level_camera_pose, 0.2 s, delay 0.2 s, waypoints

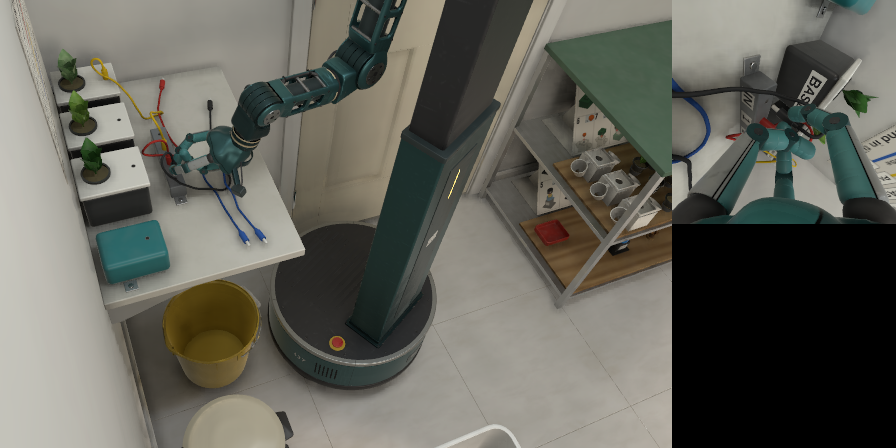R -207 988 884, -86 51 -4, -51 -86 1, 18, tips 0 27 116, 13 7 152, -9 5 149. Base. Camera 1060, 9 79 61, 99 -12 0
R448747471414551496449414501018t500500500i500500500m500500500 B500500500

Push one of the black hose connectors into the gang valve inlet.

R448749471414551496449414501004i482490489m517491488 B501500499
